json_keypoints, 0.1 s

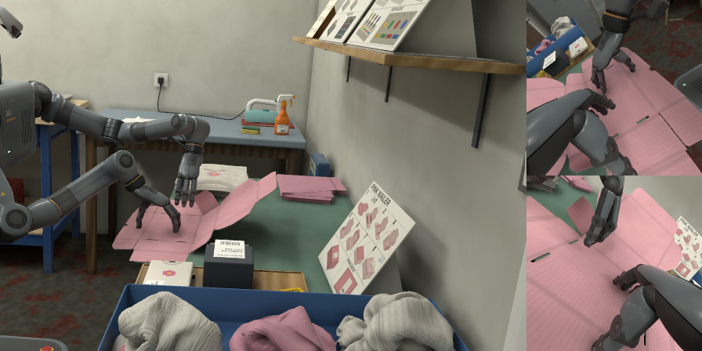R 557 -31 16, 4 -1 -100, 100 2 4, 96, tips 17 -9 122, 29 106 123, 6 107 124, -18 107 121. L 609 132 74, -10 21 -97, -4 98 21, 96, tips 17 13 122, 29 -106 123, 6 -107 124, -18 -107 121. Base. Camera 848 -1641 626, 1 97 -26, 100 1 8
{"right": {"points": [552.5, -29.6, 135.8, 499.3, -31.9, 13.6, 615.2, -29.5, 18.2], "thumb": [17.4, -9.2, 121.8], "index": [29.1, 106.2, 123.4], "middle": [5.6, 107.0, 124.5], "ring": [-18.0, 106.9, 121.1]}, "left": {"points": [620.8, 106.5, 191.2, 606.8, 188.2, 86.9, 611.9, 75.0, 62.0], "thumb": [16.9, 12.8, 121.9], "index": [29.1, -105.8, 123.2], "middle": [5.6, -107.1, 124.1], "ring": [-18.0, -107.0, 120.9]}, "base": [0.0, 0.0, 0.000]}

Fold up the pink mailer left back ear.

{"right": {"points": [553.7, -30.4, 129.8, 498.5, -32.7, 8.5, 614.4, -30.3, 11.2], "thumb": [16.8, -7.7, 122.3], "index": [29.1, 105.9, 123.5], "middle": [5.6, 102.2, 125.5], "ring": [-18.0, 106.8, 121.1]}, "left": {"points": [637.5, 97.5, 185.6, 635.9, 189.6, 89.3, 626.6, 79.4, 54.0], "thumb": [16.8, 12.6, 122.0], "index": [29.1, -105.9, 123.2], "ring": [-17.9, -107.2, 120.9]}, "base": [-0.1, 0.0, 0.000]}
